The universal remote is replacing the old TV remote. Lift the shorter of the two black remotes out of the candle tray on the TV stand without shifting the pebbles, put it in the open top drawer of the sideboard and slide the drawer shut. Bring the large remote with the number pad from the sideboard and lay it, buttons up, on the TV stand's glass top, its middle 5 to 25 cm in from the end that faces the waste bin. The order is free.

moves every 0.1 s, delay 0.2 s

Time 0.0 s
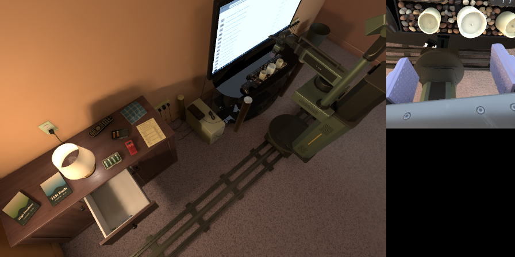C562 R678809605494599510561496579094e694761579

hold
B500503498
B500510493
B500520486
B500529480
B499538474
B498546468
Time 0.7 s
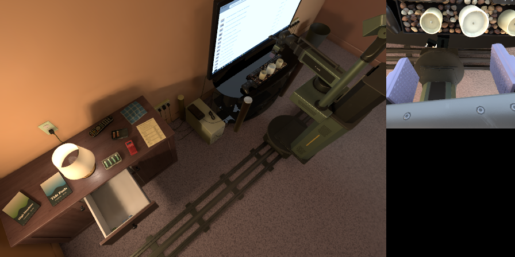C562 R676809603494599510564496577094e691761576

B497553463
B495558459
B493561456
B490563454
B488563454
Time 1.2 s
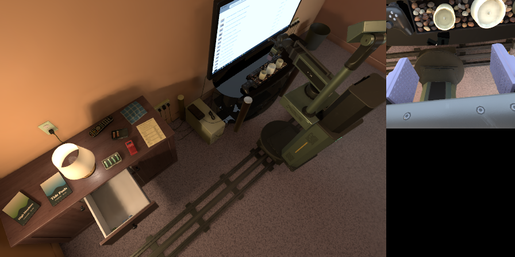C562 R670809593496599511574496567094e682761564

B486563454
B484560455
B483556457
B483550460
B483544464
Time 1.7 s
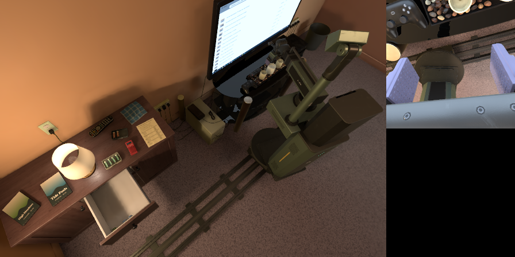C562 R666810576498599512586496551094e672761548

B485537469
B487530474
B489522480
B493514487
B497507494
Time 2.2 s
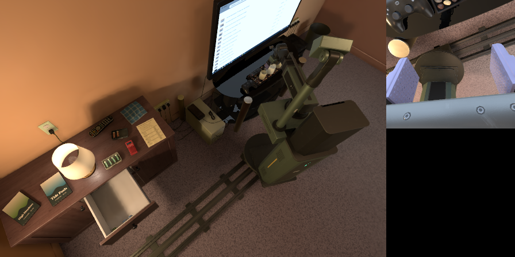C562 R665809566499599512591496542094e668761536

hold
hold
hold
hold
R500500502500492498468
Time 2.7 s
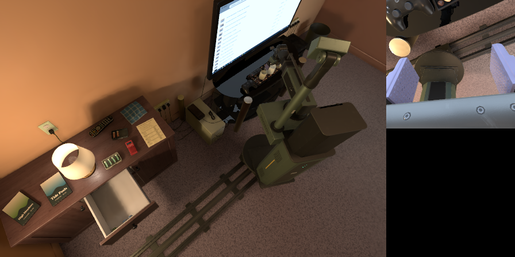C562 R665809566499599512591496542094e667761536

R499500504500484497500
R499500506500476495500
R499500508501469493500
R498500510500463492500
R497499511499459491500
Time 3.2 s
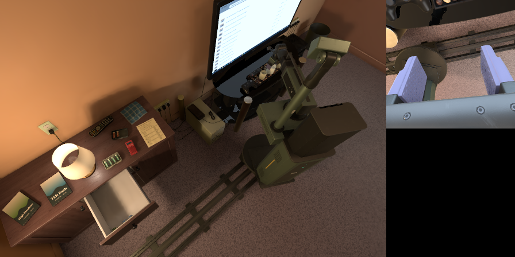C562 R665809569503599513570489571062e666761538

R497499512499457490500
R497499512498457490500
R497500511497457490500
R497500511497456489500
R497499512497456489500
